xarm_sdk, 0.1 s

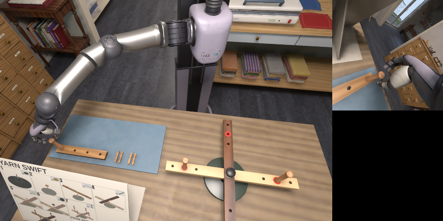R 412 -715 129, 0 0 -100, 21 -98 0, 33, tips 13 17 105, 20 62 106, 6 62 106, -9 34 56. Base. Camera 771 -258 756, -56 3 -83, 11 99 -5
arm.set_servo_cartesian([411.7, -714.7, 129.2, -179.9, -0.1, 12.0])
arm.set_gripper_position(345)
arm.move_thumb(12.8, 16.9, 105.0)
arm.move_index(19.9, 61.9, 105.6)
arm.move_middle(5.7, 62.4, 105.9)
arm.move_ring(-8.6, 34.0, 55.5)
base.move(0.0, 0.0, 0.0)

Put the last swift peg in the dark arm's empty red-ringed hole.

arm.set_servo_cartesian([411.4, -715.3, 97.6, -180.0, -0.2, 12.0])
arm.set_gripper_position(344)
arm.move_thumb(12.7, 17.0, 105.0)
arm.move_middle(5.7, 62.5, 105.9)
arm.move_ring(-8.6, 34.0, 55.6)
